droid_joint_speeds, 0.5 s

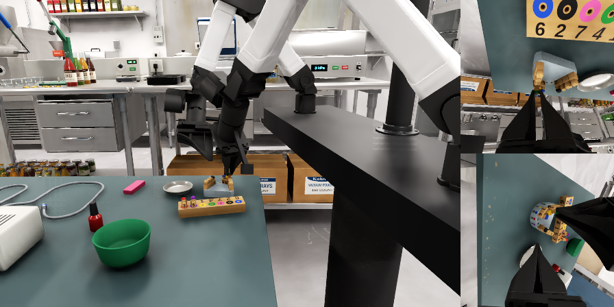R joints 3 37 120 12 46 9, 374 -162 72, 10 70 -70, 0 71 71, 0. L joints 51 42 105 3 74 -22, 332 -86 56, 9 -56 -82, 98 21 -3, 9. Camera 417 633 325, -12 -95 -29, -99 13 -2

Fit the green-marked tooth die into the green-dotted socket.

[0.00, 0.00, 0.00, 0.00, 0.00, 0.00, 1.00, 0.00, 0.02, -0.01, -0.01, 0.00, 0.01, 0.92]
